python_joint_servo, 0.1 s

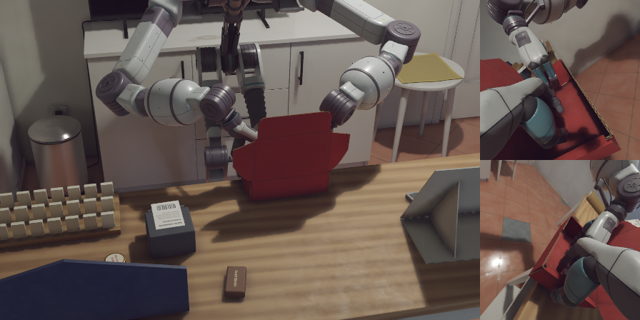R joints 81 35 -50 96 73 -77 -49, 759 -91 824, 22 -11 -97, 0 99 -12, 37, tips 22 29 153, 30 87 154, 6 85 154. L joints 103 38 -85 88 100 -52 -47, 775 49 804, 9 -1 -100, -7 100 -2, 37, tips 20 -29 153, 30 -86 154, 5 -88 154. Torso joints 390. Base. Camera 2343 -413 1902, -83 15 -54, 18 98 0
right.servo_j([1.416, 0.611, -0.864, 1.681, 1.275, -1.345, -0.858])
right.gripper.move(0.037)
right.move_thumb(0.022, 0.029, 0.153)
right.move_index(0.030, 0.087, 0.154)
right.move_middle(0.006, 0.085, 0.154)
left.servo_j([1.805, 0.669, -1.480, 1.537, 1.741, -0.907, -0.816])
left.gripper.move(0.037)
left.move_thumb(0.020, -0.029, 0.153)
left.move_index(0.030, -0.086, 0.154)
left.move_middle(0.005, -0.088, 0.154)
torso.move(0.390)
base.move(0.000, 0.000, 0.000)

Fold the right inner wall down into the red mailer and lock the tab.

right.servo_j([1.411, 0.622, -0.868, 1.669, 1.297, -1.321, -0.877])
right.gripper.move(0.029)
right.move_thumb(0.022, 0.035, 0.152)
right.move_index(0.030, 0.085, 0.154)
right.move_middle(0.006, 0.084, 0.154)
left.servo_j([1.784, 0.667, -1.477, 1.523, 1.752, -0.894, -0.842])
left.gripper.move(0.040)
left.move_thumb(0.021, -0.028, 0.153)
left.move_index(0.030, -0.088, 0.155)
left.move_middle(0.006, -0.088, 0.154)
